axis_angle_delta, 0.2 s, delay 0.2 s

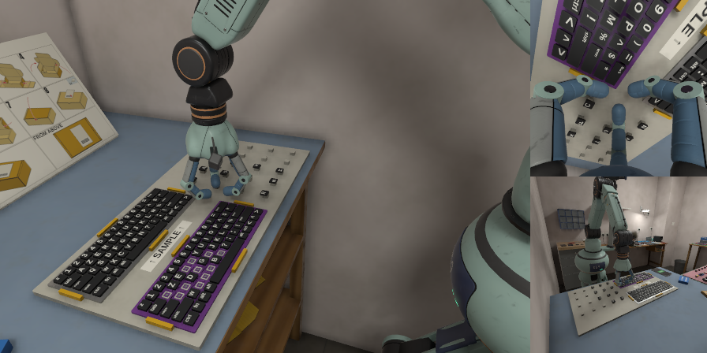R 481 -13 38, 0 1 -100, 100 2 0, 26, tips 0 -21 132, 18 10 133, -18 11 132. Base. Camera 180 513 435, 31 -80 -52, -94 -35 -2

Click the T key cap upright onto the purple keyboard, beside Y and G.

position: 2.5 -10.7 0.0; rotation: -0.64 -0.31 -0.70 0.7; gripper: 2.6; thumb: 0.0 0.0 0.0; index: 0.0 0.0 0.0; middle: 0.0 -0.1 0.0
